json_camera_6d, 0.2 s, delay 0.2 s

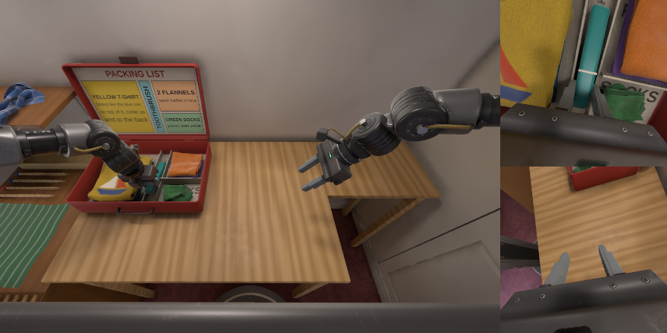R 158 34 572, -58 50 65, 1 -79 62, 55. L -381 71 760, 0 47 88, 100 1 0, 29. Base. Head 0 52. Camera 691, 0 -62 -79
{"right": {"position": [0.158, 0.034, 0.572], "rotation": [-0.818, -0.360, -0.450, 0.008, -0.788, 0.616], "gripper": 0.055}, "left": {"position": [-0.381, 0.071, 0.760], "rotation": [0.007, -0.880, 0.475, 1.000, 0.006, -0.004], "gripper": 0.029}, "base": [0.000, 0.000, 0.000], "head": [0.002, 0.906]}

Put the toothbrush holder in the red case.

{"right": {"position": [0.158, 0.034, 0.571], "rotation": [-0.818, -0.358, -0.450, 0.006, -0.788, 0.615], "gripper": 0.055}, "left": {"position": [-0.381, 0.070, 0.760], "rotation": [0.007, -0.881, 0.473, 1.000, 0.006, -0.004], "gripper": 0.026}, "base": [0.000, 0.000, 0.000], "head": [0.002, 0.906]}
